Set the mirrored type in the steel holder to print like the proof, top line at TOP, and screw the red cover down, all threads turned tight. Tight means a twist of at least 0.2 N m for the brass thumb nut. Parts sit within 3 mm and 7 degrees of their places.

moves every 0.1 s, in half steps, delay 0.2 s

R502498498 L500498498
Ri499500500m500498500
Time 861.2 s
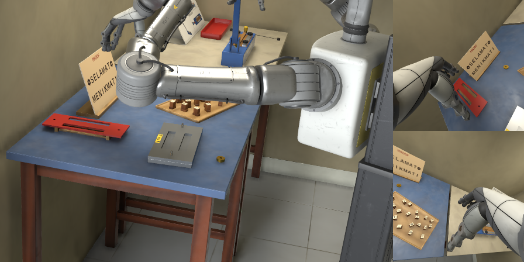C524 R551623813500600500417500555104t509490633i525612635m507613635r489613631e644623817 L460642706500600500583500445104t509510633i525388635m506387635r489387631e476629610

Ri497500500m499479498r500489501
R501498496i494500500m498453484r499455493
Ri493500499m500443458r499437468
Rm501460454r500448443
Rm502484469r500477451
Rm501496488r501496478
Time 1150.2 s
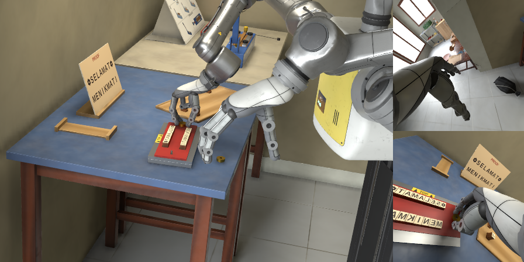C524 R505696713500600499420501560016t516535634i526568635m506565635r489544562e548598764 L527623509500600500599500516104t509510633i525388635m506387635r489387631e638553494

R502498500502616498500t501516495r500502499
R502498498502596498500t501517495
R502498500502566498500t501517495
R502498500502536500500t501516495
R502498500500514500500t501516495
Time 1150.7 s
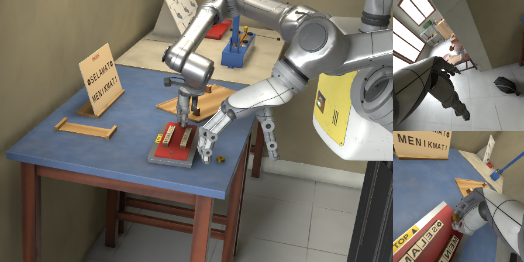C524 R505696712500600500502500600016t516534634i526567635m507566635r489547560e533609756 L527623509500600500599500516104t509510633i525388635m506387635r489387631e638553494

Rt501515496i499493498e496494497
Rt500511497i499495498m500496498
Rt500511497
R502498500500502500500t501513496i498494498m499495498
R502498500500518500500t501520493i498491497m499492497
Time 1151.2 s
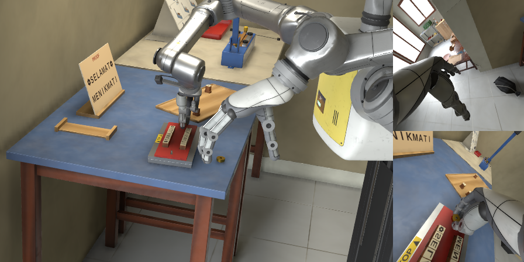C524 R505696712500600500512500599017t516534634i526567635m507566635r489547560e532608755 L527623509500600500599500516104t509510633i525388635m506387635r489387631e638553494

R502498500500542500500t502521493i498490497m499491497
R502498502500572500500t502523492i498488496m500490496
R502498502500596500500t502526490i498487495m500489495
R502498500500610500500t502529488i497486495m500488494
R502498500500614500500t503530487i497486495
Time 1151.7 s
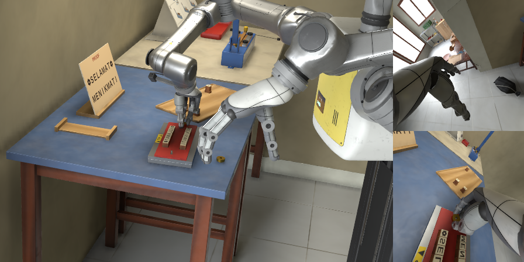C524 R504696712500600500548500588015t516535634i526567635m506565635r489547560e531612754 L527623509500600500599500516104t509510633i525388635m506387635r489387631e638553494

R502498502500614500500t503530488
R504498503500612500500t503530488e530502522
R504498501498614500500t503530488i497486495m499487494
R504498501498612500500t503530487
R504498503500592500500t503530488m499488495
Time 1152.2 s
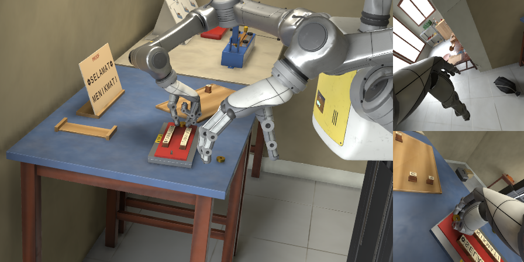C524 R504696712500600501600500505015t516535634i526566635m507565635r489547560e537614759 L527623509500600500599500516104t509510633i525388635m506387635r489387631e638553494

R503498505500566500500t503530488m500490496
R505498505498536500500t503530487m500494497
Rt502530488i497485495
R507498506500504502500t502530488m500495498
Rt502529488
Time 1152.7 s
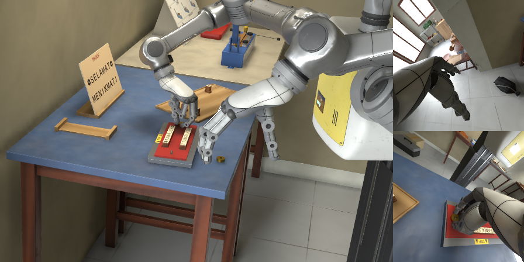C524 R503696712501600500585499448013t516535634i527567635m506561633r489547560e544613764 L527623509500600500599500516104t509510633i525388635m506387635r489387631e638553494

Rt502529488
R507500506500504500500t502528489m500495498
R507500506500520498500t502527489m500496498
R507498506502540498500t502527489
R507500506502548500500t502527489i496486495
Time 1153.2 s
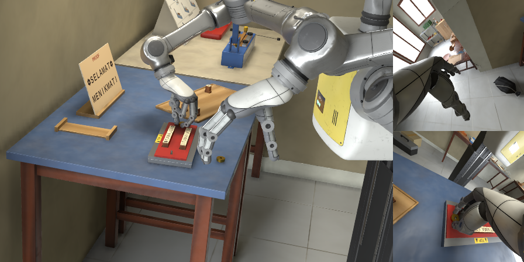C524 R503696712500600499584500446013t516535634i527567635m506561634r489547560e545613764 L527623509500600500599500516104t509510633i525388635m506387635r489387631e638553494

R505500503500546502500t502528489m500493497
R506498501500530502500t502528488m500491496
R504500501500514500500t502529488i497486494m500489495
Rt502530488
Rt502530488
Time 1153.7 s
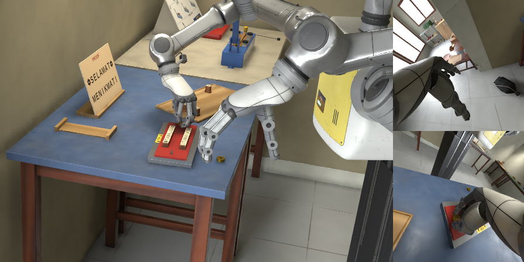C524 R504696713500600500562500422014t516535634i526566635m506565635r489547560e551610767 L527623509500600500599500516104t509510633i525388635m506387635r489387631e638553494

Rt502526490i497488496m500490496
R504498499t500511497i498495499m500496499
Rt500499500i500501500m500500501
Rm500501500
Ri500501500
Rt500501500i500501500m500501500
Rt500499500i500502500m500503500
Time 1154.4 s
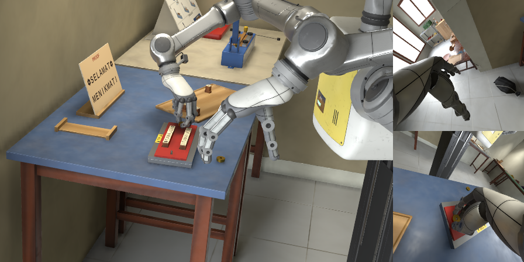C524 R504696713500600500561500421019t516532634i527567635m505566635r489547560e552610767 L527623509500600500599500516104t509510633i525388635m506387635r489387631e638553494

Rt499496500i500506500m500506500r500499502
Rt499495499i499506500m501506500r500498505
Rt500497499i499503500r500499506
Rt500499500m501501500r500499506
R500490498r500499505
R502478498r500499504
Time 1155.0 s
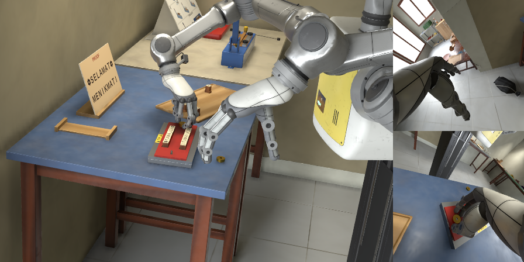C524 R504696713500600500561500421029t515528634i526573635m506573635r489545567e552610767 L527623509500600500599500516104t509510633i525388635m506387635r489387631e638553494

R502464500t500501500
R502456498
R511462484
R526476464500498500500
R541484439500496500500
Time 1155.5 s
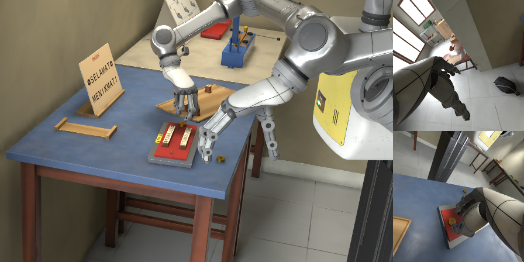C524 R505688711500600500561500421028t515528634i526573635m507573635r489544571e553606768 L527623509500600500599500516104t509510633i525388635m506387635r489387631e638553494

R555486417
R567494399498496500500e483500493
R575504389498496500500e472516488
R575516389498496500500e461536482
R570526398498496500500e453546478
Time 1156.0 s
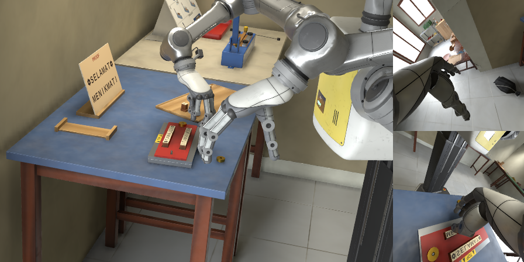C524 R519686689500600501564501423028t515529634i526573635m507573635r489544571e550606767 L527623509500600500599500516104t509510633i525388635m506387635r489387631e638553494

R555528417498496500500e454542476
R541524439
R526518462
R516510483
R507504493
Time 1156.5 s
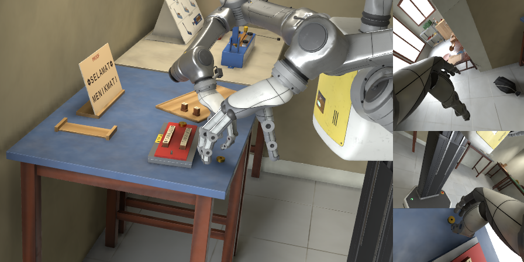C524 R532693670500600501566501425028t515529634i526573635m507573635r489544571e541615761 L527623509500600500599500516104t509510633i525388635m506387635r489387631e638553494

hold
hold
hold
R502514500t499496500i499504500m500504500
R502530500t499495500i499505500m500505500
R502536500
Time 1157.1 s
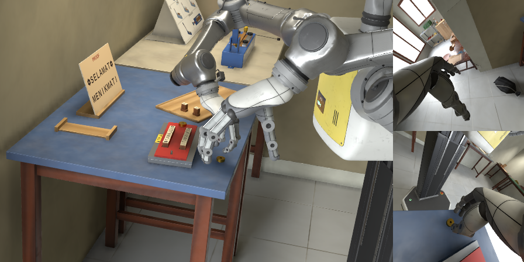C524 R533693669500600500566500425028t515528634i526573635m507573635r489544571e540617761 L527623509500600500599500516104t509510633i525388635m506387635r489387631e638553494

R502534500
R502524500
R502514500
hold
R502502500
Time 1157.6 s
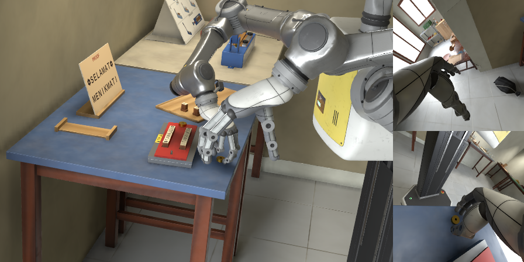C524 R533702669500600500566500425038t514524634i525578635m507578635r489544571e539622760 L527623509500600500599500516104t509510633i525388635m506387635r489387631e638553494

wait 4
R502500500
R502502502
R502504502
hold
R502498500
hold
hold
R502500500
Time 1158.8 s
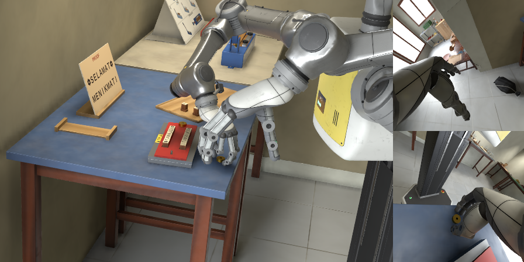C524 R533702669500600500566500425038t514524634i525578635m507578635r489544571e539622760 L527623509500600500599500516104t509510633i525388635m506387635r489387631e638553494

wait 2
Rt500501500m500499500
Rt501505500i500497500m500496500
Rt501508500i500493500m500492500
Rt502511500i500490500m500490500
Rt502511500i500490500m500489500
Rt501506500m500495500
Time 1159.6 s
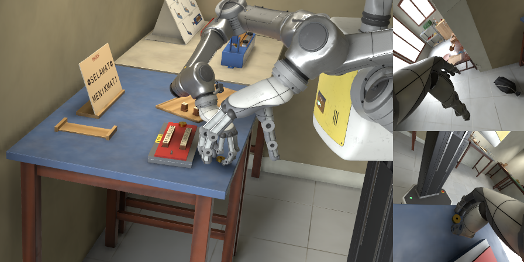C524 R533702669500600500566500425028t515529634i525573635m507572635r489544571e539622760 L527623509500600500599500516104t509510633i525388635m506387635r489387631e638553494

Rt500498500m500501500
Rt501506498i500499499m500497498
Rt501513496i499497499m500493497r500500497
Rt502519494i499494498m499490496
Rt502518495i499493498r500500497
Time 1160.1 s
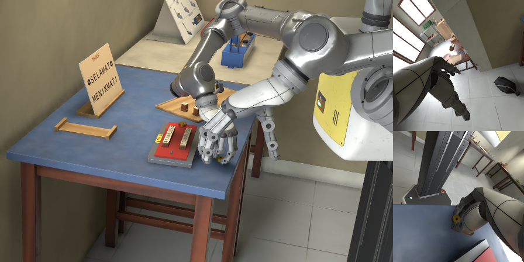C524 R533702669500600500566500425018t516532634i526566635m507567635r489544571e539622760 L527623509500600500599500516104t509510633i525388635m506387635r489387631e638553494

Rt501516495r500500497
R502498500t501516496r500500497
R502494500t501516496r500500497
R502486500t501516495r500501497
R502472500t501516495r500501497
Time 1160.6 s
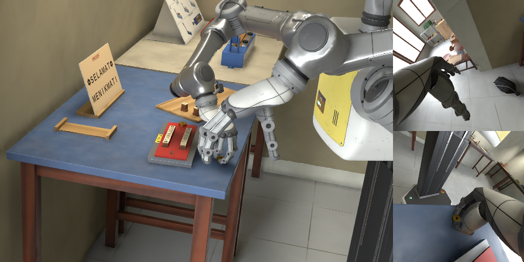C524 R533702669500600500566500425016t516534634i526566635m506566635r490544565e539622760 L527623509500600500599500516104t509510633i525388635m506387635r489387631e638553494

R502462500500498500500t501516495i498492498r500501497
R498466500500486500500t501515495
R494478499500470500500t501515495i498492497r499501498
R486484497500452500500t501515495r499502499
R482484496500436500500t501516495
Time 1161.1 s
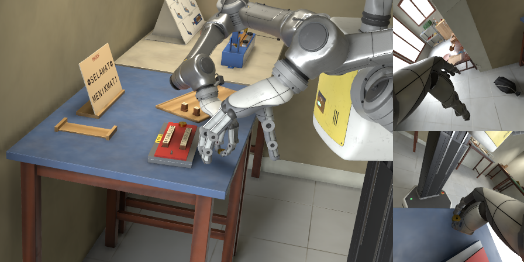C524 R532695669500600500571500429016t516534634i525566635m506566635r489545561e538619759 L528623509500600500599500516104t509510633i525388635m506387635r489387631e638553494

R480484496500422500500t501516495
R478484496502412500500t500516495m501492497
R477484493502408500500t500516495
R477484493502406500500t500516495e426500420
R478484496502408500500t500516495
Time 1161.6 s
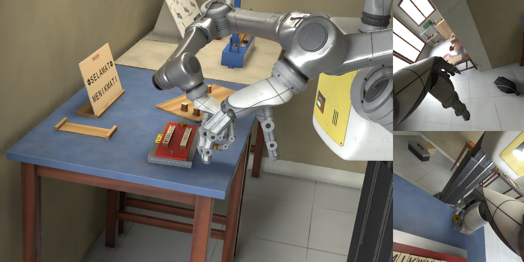C524 R527691668500600499599500487016t516534634i525566635m507566635r489547560e521623745 L527623509500600500599500516104t509510633i525388635m506387635r489387631e638553494

R476486495502408500500t500516495
R476488495502408502500t500516495e446464424
R476490495502408502500t500516495e447430420
R478490496502406502500t500516495e453412417
R478492496502408500500t500516495e464416425
